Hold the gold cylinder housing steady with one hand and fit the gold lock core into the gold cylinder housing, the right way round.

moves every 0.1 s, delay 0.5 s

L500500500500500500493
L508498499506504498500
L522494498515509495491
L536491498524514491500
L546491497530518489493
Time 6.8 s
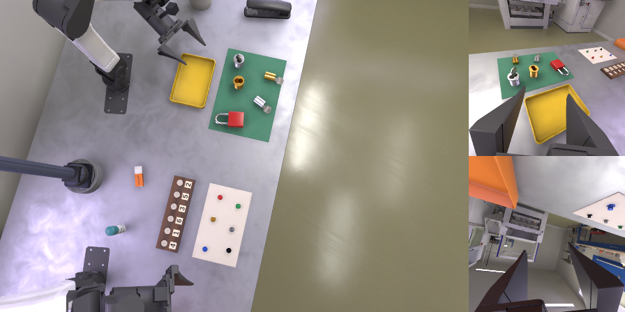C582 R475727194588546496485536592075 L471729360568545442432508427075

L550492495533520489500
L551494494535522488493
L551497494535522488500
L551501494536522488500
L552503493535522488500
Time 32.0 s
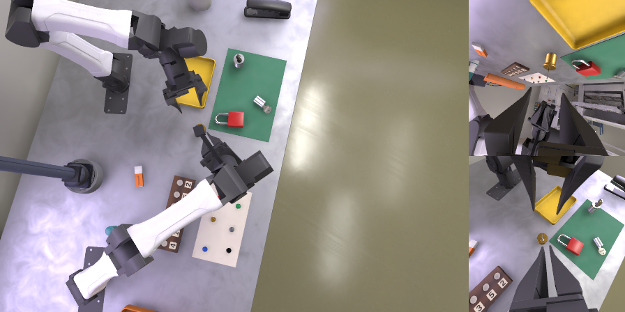C582 R481722299471571564580482557011 L470728319529563428593500537055

hold
hold
hold
hold
hold
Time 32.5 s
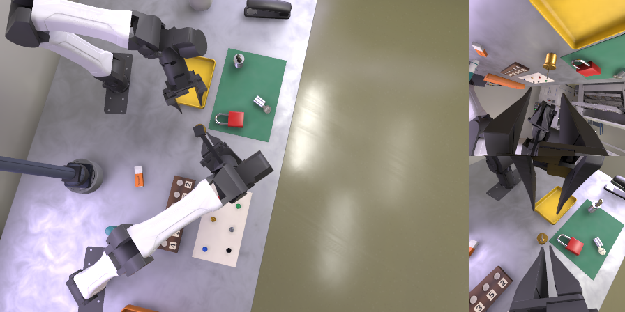C582 R481722299471571564580482557011 L470728319529563428593500537055

done
